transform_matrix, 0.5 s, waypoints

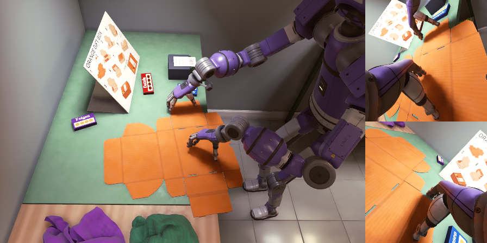R 565 -144 832, -8 1 -100, 99 7 -8, 96, tips 15 -12 123, 21 106 124, 4 106 125, -13 107 122. L 508 109 834, 15 22 -96, -66 75 7, 96, tips 15 12 123, 21 -102 125, 4 -106 125, -13 -107 122. Base. Camera 729 719 1773, -12 -63 -77, -99 12 6
right matrix: -0.067 0.995 -0.078 0.565 0.998 0.068 0.007 -0.144 0.012 -0.078 -0.997 0.832; gripper: 0.096; thumb: 0.015 -0.012 0.123; index: 0.021 0.106 0.124; middle: 0.004 0.106 0.125; ring: -0.013 0.107 0.122
left matrix: -0.741 -0.655 0.147 0.508 -0.622 0.752 0.218 0.109 -0.254 0.070 -0.965 0.834; gripper: 0.096; thumb: 0.015 0.012 0.123; index: 0.021 -0.102 0.125; middle: 0.004 -0.106 0.125; ring: -0.013 -0.107 0.122
base: 0.000 0.000 0.000

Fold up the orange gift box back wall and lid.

right matrix: -0.065 0.995 -0.073 0.569 0.998 0.065 0.002 -0.149 0.007 -0.073 -0.997 0.817
left matrix: -0.742 -0.654 0.148 0.506 -0.621 0.753 0.218 0.108 -0.254 0.070 -0.965 0.816; index: 0.021 -0.106 0.124
base: 0.000 -0.001 0.001
